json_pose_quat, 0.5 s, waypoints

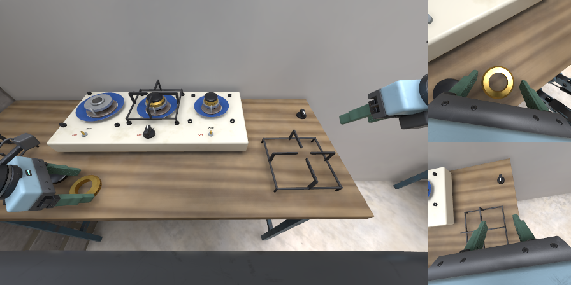R 461 -324 177, 49 3 -87, 8 -100 1, 56. L 366 348 30, 34 -34 -88, -71 -71 0, 91. Base. Head 0 52. Camera 201 0 419, 62 0 -79, 0 -100 0
{"right": {"position": [0.461, -0.324, 0.177], "rotation": [0.007, -0.966, -0.039, -0.254], "gripper": 0.056}, "left": {"position": [0.366, 0.348, 0.030], "rotation": [0.096, 0.896, -0.370, 0.228], "gripper": 0.091}, "base": [0.000, 0.000, 0.000], "head": [0.002, 0.908]}

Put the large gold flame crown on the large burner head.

{"left": {"position": [0.366, 0.348, 0.018], "rotation": [0.095, 0.896, -0.370, 0.228]}, "head": [0.005, 0.908]}
